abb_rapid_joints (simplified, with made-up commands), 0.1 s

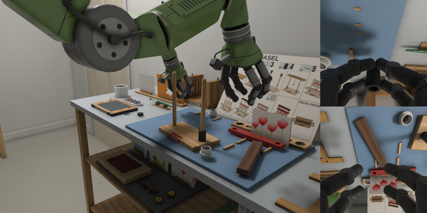R joints 2 -32 70 75 37 -113 -53, 508 -215 212, 34 -2 -94, 4 100 0, 30, tips 18 -23 146, 18 23 147, -18 23 146, -18 -23 146. L joints 3 19 30 40 21 -74 -70, 696 225 100, 43 2 -90, -4 100 0, 0, tips 19 10 143, 18 -6 142, -18 -17 145, -18 17 145. Torso joints 794. Base. Camera -61 -593 381, 58 76 -29, 79 -62 -2
T_ROB_R: MoveAbsJ [2.3,-31.7,69.6,74.6,36.8,-112.9,-52.9], v10, fine, tool0;
T_ROB_R: g_MoveTo 29.7;
T_ROB_R: Set_thumb [18.4,-22.6,146.3];
T_ROB_R: Set_index [18.4,23.1,146.8];
T_ROB_R: Set_middle [-18.4,22.9,146.2];
T_ROB_R: Set_ring [-18.4,-22.7,146.4];
T_ROB_L: MoveAbsJ [2.6,18.7,29.7,39.6,20.6,-73.9,-69.6], v10, fine, tool0;
T_ROB_L: g_MoveTo 0.0;
T_ROB_L: Set_thumb [18.7,9.7,142.9];
T_ROB_L: Set_index [18.4,-5.8,141.8];
T_ROB_L: Set_middle [-18.4,-16.9,145.4];
T_ROB_L: Set_ring [-18.4,16.8,145.5];
Set_torso [793.6];
Set_base [0.0,0.0,0.0];

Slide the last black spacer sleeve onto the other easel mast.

T_ROB_R: MoveAbsJ [2.3,-31.6,69.5,74.6,36.7,-112.8,-53.0], v10, fine, tool0;
T_ROB_R: g_MoveTo 30.0;
T_ROB_R: Set_thumb [18.7,-22.7,147.1];
T_ROB_R: Set_index [18.4,23.3,146.7];
T_ROB_R: Set_middle [-18.4,22.9,146.0];
T_ROB_R: Set_ring [-18.4,-22.8,146.4];
T_ROB_L: MoveAbsJ [0.8,7.9,40.4,48.3,24.9,-85.0,-66.6], v500, fine, tool0;
T_ROB_L: Set_thumb [18.7,9.8,142.8];
T_ROB_L: Set_index [18.4,-5.1,141.5];
T_ROB_L: Set_middle [-18.4,-5.3,141.2];
T_ROB_L: Set_ring [-18.4,4.8,141.5];
Set_base [-0.2,0.0,0.0];
